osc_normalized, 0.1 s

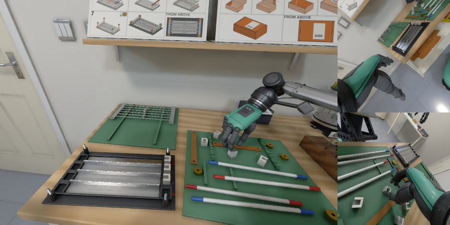R 552 -276 876, 0 2 -100, -29 96 2, 28, tips 15 26 124, 24 68 125, 6 68 125, -10 40 66, -21 39 60. L 305 386 1011, 0 1 -100, -86 51 1, 96, tips 15 12 123, 21 -106 124, 4 -106 125, -13 -107 122, -28 -104 102. Base. Head -6 14. Camera 217 -10 1197, 86 -10 -49, -10 -99 3

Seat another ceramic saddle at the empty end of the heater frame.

[-0.005, -0.002, -0.041, 0.000, 0.000, 0.000, 0.42, 0.000, 0.000, 0.000, 0.000, 0.000, 0.000, 0.000, 0.000, 0.000, 0.000, 0.000, 0.000, 0.000, 0.000, 0.000, 0.000, 0.000, 0.000, 0.000, 0.000, 0.000, -1.00, 0.000, 0.000, 0.000, 0.000, 0.000, 0.000, 0.000, 0.000, 0.000, 0.000, 0.000, 0.000, 0.000, 0.000, 0.000, 0.000, 0.000, 0.000, 0.000, 0.000]
